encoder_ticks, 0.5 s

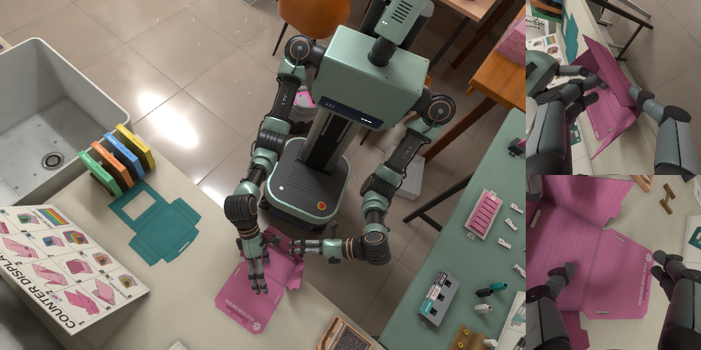R joints 55 -6 63 29 -87 -7, 736 -54 52, 40 56 -72, 82 12 55, 105, tips 0 -62 145, 12 60 147, -12 60 147. L joints 41 -7 84 45 -99 -44, 629 11 56, 21 -77 -59, -30 53 -79, 41, tips 0 30 146, 12 -28 147, -12 -28 147. Torso joints 531. Base. Camera 950 -100 1039, -46 -8 -89, -39 91 12
2671,1980,2766,2377,1052,1970,105,0,-62,145,12,60,147,-12,60,147,2513,1970,3006,2560,922,1548,41,0,30,146,12,-28,147,-12,-28,147,531,0,0,2048

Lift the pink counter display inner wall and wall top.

2666,1980,2766,2377,1058,1966,111,0,-67,145,12,61,147,-12,61,147,2592,1957,2872,2517,944,1659,39,0,29,145,12,-28,147,-12,-28,147,531,0,0,2048
